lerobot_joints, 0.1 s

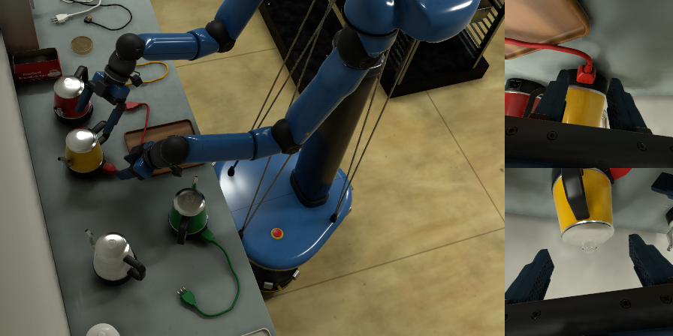R joints -13 25 92 10 -78 -14, 681 -31 174, 57 32 -75, -49 87 0, 94. L joints -6 15 88 24 -70 -37, 631 77 61, 48 -43 -76, 66 75 0, 48. Torso joints 726. Base. Camera 884 1097 1708, -30 -46 -84, -92 38 12
{"right_j1.pos": -13.5, "right_j2.pos": 25.2, "right_j3.pos": 92.4, "right_j4.pos": 10.4, "right_j5.pos": -77.8, "right_j6.pos": -14.1, "right_grip.pos": 100, "left_j1.pos": -5.6, "left_j2.pos": 14.5, "left_j3.pos": 88.2, "left_j4.pos": 23.6, "left_j5.pos": -70.0, "left_j6.pos": -37.2, "left_grip.pos": 51, "t1.pos": 725.8, "forward.pos": 0.0, "left.pos": 0.0, "turn_left.pos": 0.0}

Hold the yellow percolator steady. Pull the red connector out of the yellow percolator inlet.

{"right_j1.pos": -13.5, "right_j2.pos": 25.2, "right_j3.pos": 92.4, "right_j4.pos": 10.4, "right_j5.pos": -77.8, "right_j6.pos": -14.1, "right_grip.pos": 100, "left_j1.pos": -5.6, "left_j2.pos": 14.5, "left_j3.pos": 88.5, "left_j4.pos": 23.5, "left_j5.pos": -70.2, "left_j6.pos": -37.1, "left_grip.pos": 51, "t1.pos": 725.8, "forward.pos": 0.0, "left.pos": -0.1, "turn_left.pos": 0.0}
